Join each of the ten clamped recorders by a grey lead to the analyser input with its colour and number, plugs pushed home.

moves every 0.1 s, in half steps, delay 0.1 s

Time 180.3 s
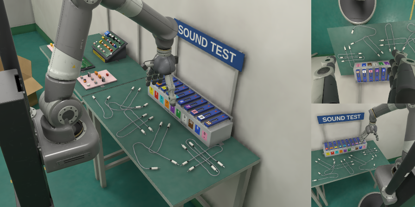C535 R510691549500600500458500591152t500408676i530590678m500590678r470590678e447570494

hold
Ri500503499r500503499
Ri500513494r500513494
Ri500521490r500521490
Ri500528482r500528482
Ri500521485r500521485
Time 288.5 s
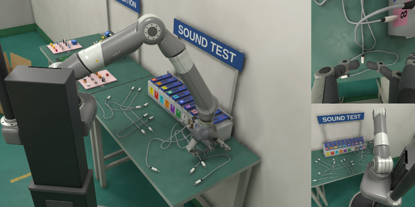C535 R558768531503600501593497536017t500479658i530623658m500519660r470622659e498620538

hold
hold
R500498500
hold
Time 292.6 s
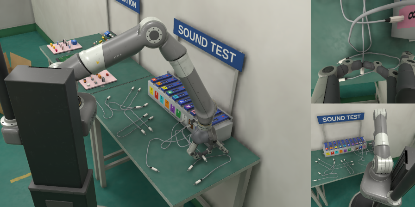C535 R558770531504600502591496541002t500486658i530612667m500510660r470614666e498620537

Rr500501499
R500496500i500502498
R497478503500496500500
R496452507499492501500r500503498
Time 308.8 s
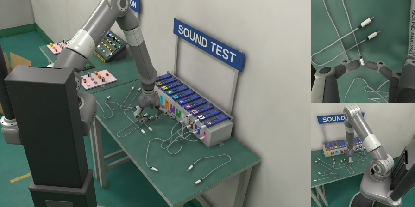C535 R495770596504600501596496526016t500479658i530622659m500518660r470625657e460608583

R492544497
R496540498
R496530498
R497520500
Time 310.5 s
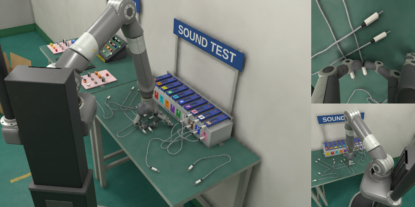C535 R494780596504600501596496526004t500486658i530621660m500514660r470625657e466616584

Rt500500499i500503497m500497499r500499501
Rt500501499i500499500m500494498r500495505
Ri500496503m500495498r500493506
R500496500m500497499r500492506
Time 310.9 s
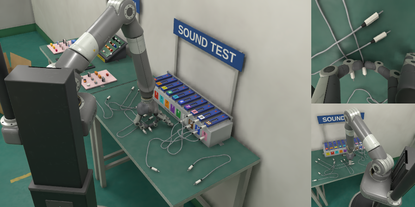C535 R494780596504600501596496526001t500488657i530618663m500512659r470623659e466616584

R500490500
R500484500
R500478500
R499472499i500504497
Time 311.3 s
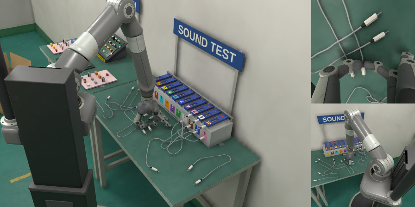C535 R494777596504600501596496526000t500488657i530612667m500511659r470611668e464613583

R500468500
R500470500
R500478500
R500488500
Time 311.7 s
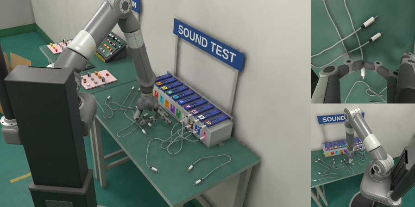C535 R494771596504600501596496526000t500488657i530614666m500511659r470611668e460608582

R500496500
hold
hold
R499478499500494500500
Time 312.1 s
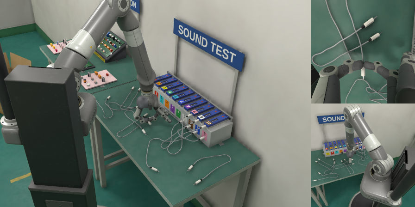C535 R494770596504600501596496526000t500488657i530614666m500511659r470611668e460608582

R500458497499482501500
R502458490500458503500
R502470485498434504500
R512478486496422504500m500498499r500505496
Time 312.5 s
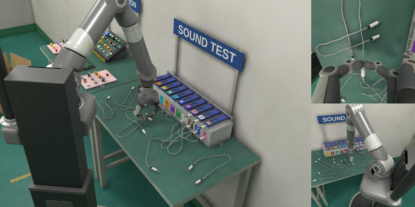C535 R494762594502600501584498555000t500488657i530614666m500511659r470610668e460601576

R519482494496420504500t500502499i500501499m500497499r500504497
R525482501494420503500i500499500r500503498
R531482501494420503500i500499501r500502498
R535482503493420501500m500496498r500501499e510498488
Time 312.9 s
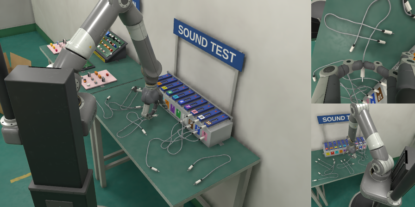C535 R499758593500600498536502593000t500488657i530610669m500511659r470612668e464599571

R535484506494420500500t500503499i500501499e510502490
R542490513494422500500r500495503
R552504517494424500500
R556542519496432498500r500495503
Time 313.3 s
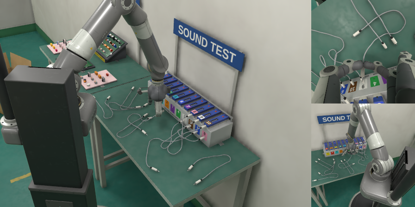C535 R509756595502600494475507597000t500488658i530607671m500511660r470608670e468602569

R553574522497442497500r500495503
R546580523497460497500
R542566524499478499500
R535540522501490499500
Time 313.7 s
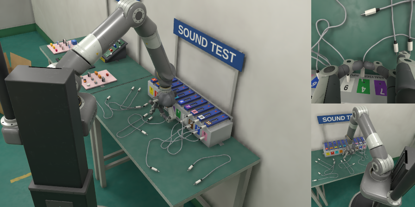C535 R520772600505600492446509583000t500489657i530606672m500510659r470604672e478617573

R528518518r500498501
R515504510m500497499r500499500
Rt500501499i500507495m500498499r500501499
R500498500i500508494r500504497
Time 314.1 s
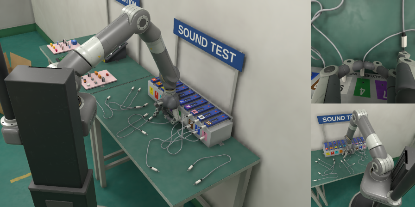C535 R524774603505600493444509583000t500489657i530606671m500510659r470603673e480621574

Ri500509494r500506497
Ri500508494r500505497
R500500500
hold
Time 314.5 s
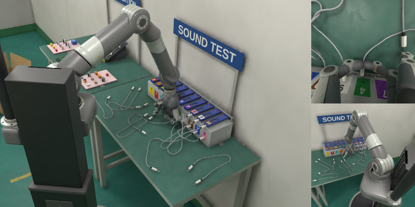C535 R524774603506600493445509583000t500489657i530612668m500510659r470608669e480621573

R497494506i500505496r500502499
R497490511
R500494508
R504500504
R506504503
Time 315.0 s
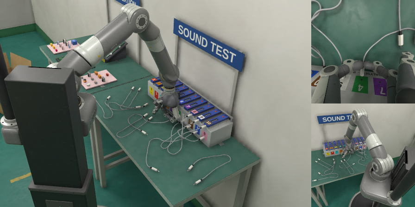C535 R524773604506600493445509583000t500489657i530612667m500510659r470610668e480620574

R506504503
R507502504500498500500
R508500503500496500500
R506500503
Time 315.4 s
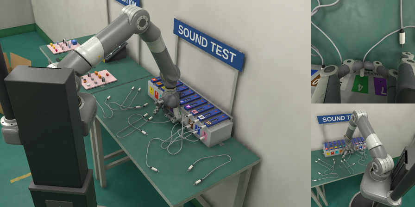C535 R525773605506600493444509582000t500489657i530612667m500510659r470610668e480622574

hold
hold
Ri500504497m500497499r500499500
Rt500502499i500503498r500498501
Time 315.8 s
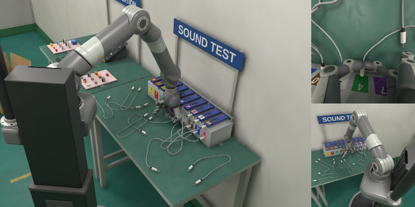C535 R525773605506600493443509582000t500488657i530612667m500510659r470610668e480622574

Ri500501499m500496498r500497502
Rt500503499i500499500r500494503
R503498500i500498501r500494503
R503494500501498499500i500495503r500495503
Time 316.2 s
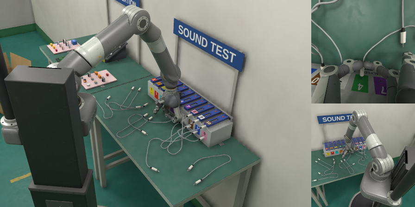C535 R525773605506600493443509582000t500488658i530612667m500510660r470606671e480622574

R504488502502496496500i500493505r500496502
R506484503502494496500
R504486504504492496500
R507490504504492496500i500499500
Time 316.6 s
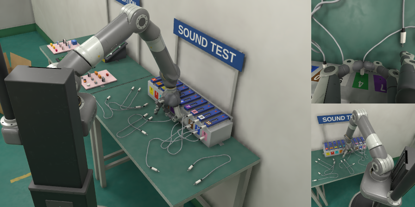C535 R526771605508600495441509580000t500488658i530606671m500510660r470600673e479619573

R510494505502492496500
R511496509
R511496512501496499500i500497501
R515494513i500496502
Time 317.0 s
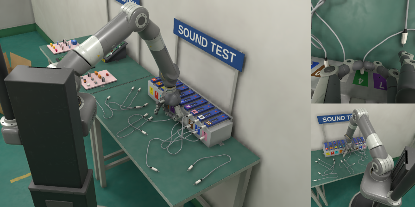C535 R527771605510599496438509578000t500488658i530606671m500510660r470600674e479619573

R518494516i500495503
hold
R514496512
hold
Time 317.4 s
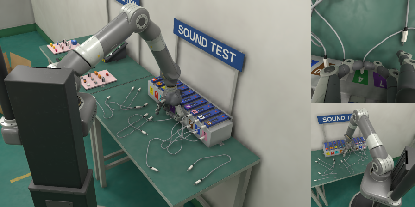C535 R527770606510599496437509577000t500488658i530601674m500511660r470600674e480619573

hold
R505496506
R497496500
R496498498
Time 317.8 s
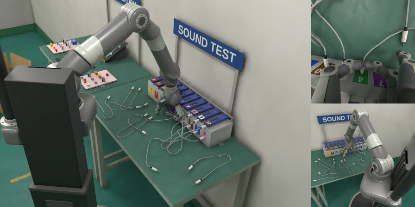C535 R527770606510599497437509577000t500488659i530600674m500511660r470600674e479618573

hold
Rt500502498i500502499m500497499r500502499
Ri500504497r500504498
Ri500505497r500506497
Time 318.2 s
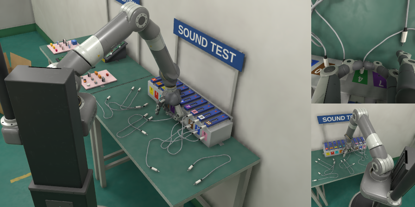C535 R527770606510599497437509577000t500488658i530601673m500510660r470601673e479618573

Ri500505497
hold
Ri500503498r500502499
Rt500501499i500501500m500499499r500501500
Rt500500501i500499501m500499500r500499500
Rt500498500m500502500
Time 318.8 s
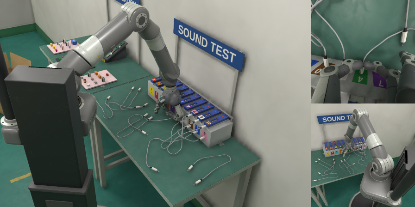C535 R527770606510599497437509577000t500488658i530607670m500510660r470607670e479618573

Rt500497500m500503500
Rt500493500i500503498m500507500r500505497
Rt500492499i500511492m500507500r500511493
Ri500513491r500512492
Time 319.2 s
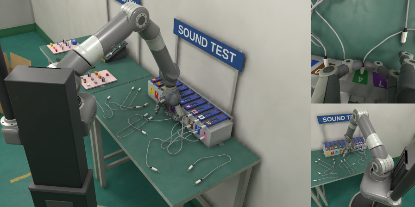C535 R527770606510599497437509577007t500484659i530607670m500514660r470607670e479618573

Ri500514490r500512491
Ri500510492r500510493
hold
Rr500504496
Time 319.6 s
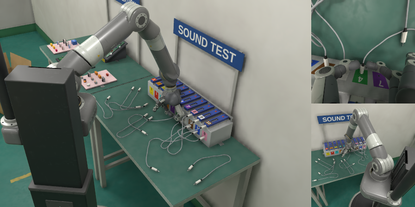C535 R527770606510599497437509577016t500479657i530622659m500518660r470622659e479618573

Ri500502498
Rr500502498
R500498500r500503497
R493488496t500499500m500502500r500503497
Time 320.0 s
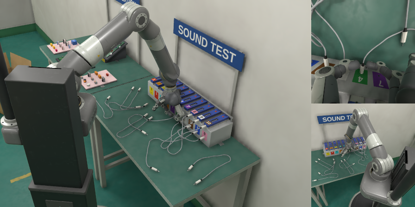C535 R527770606510599497437509577016t500479658i530624657m500518660r470620661e479618573

R482470489r500505496
R461462487501492501500r500503497
R434470488503478506500
R414486498504460513500r500505496
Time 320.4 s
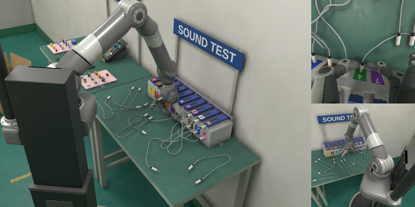C535 R520764604510600499433508574019t500478658i530625657m500520660r470621661e476609569

R406500516505442517500r500505496
R413510527504440519500
R427518527502448517500
R450524519501464513500
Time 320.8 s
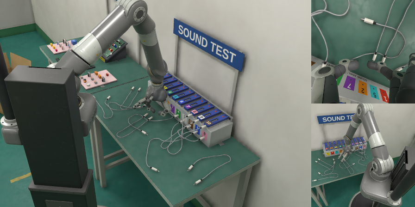C535 R501764608498600503409497541019t500478657i530625657m500520660r470624658e479609564

R474528510500480508500
R491522505
hold
hold
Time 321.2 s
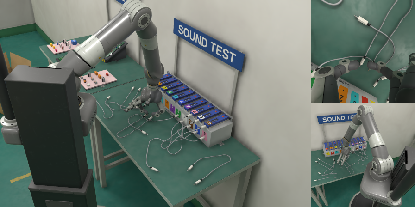C535 R495769610492600502404492528019t500478657i530625657m500520660r470625657e482614565

hold
R500516508500506500500t500501500i500499501m500498499r500499500
R499532517500514500500t500503499i500494505m500495498r500496503
R501538518500514500500t500501500i500500501m500499500r500500499
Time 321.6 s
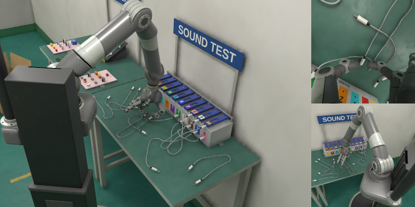C535 R495772611492600503406492532018t500478657i530624657m500520660r470623658e482617567

R501536516500512500500t500502499i500496503m500497499r500497503
R500530508t500500501i500503497m500501502r500503498
R499522501m500501501
R492512488
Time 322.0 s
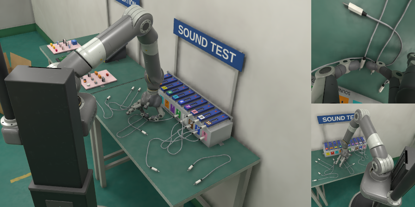C535 R495779614492600503408492539014t500480657i530622659m500517660r470624658e483622571

R482504475
R478502471
R480502475t500499501
R488504490
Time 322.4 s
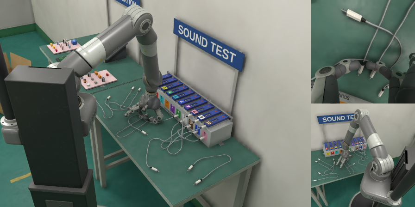C535 R493780610493600503408492538015t500480658i530624657m500517659r470625657e482620570

R498504504m500502501
hold
R501504504
Rt500504501m500497501
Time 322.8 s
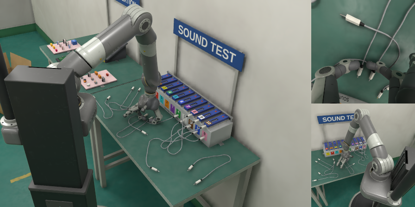C535 R492780609493600503408492538015t500480657i530624657m500518659r470625657e483620570

Rm500496501
Rt500504501
Rt500504500m500501500
Rt500504500m500501500
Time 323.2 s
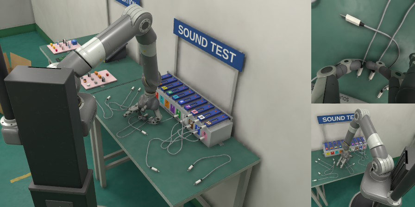C535 R492779610493600503408492538011t500483658i530624657m500517660r470625657e483620570

Rt500504500
hold
R498504504t500504500
hold
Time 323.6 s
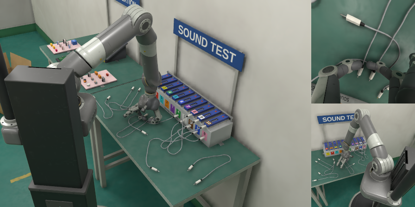C535 R493780609493600503408492538009t500486658i530624657m500518660r470625657e483621570

Rt500503500
Rt500503500
Rt500503500
Rt500503500
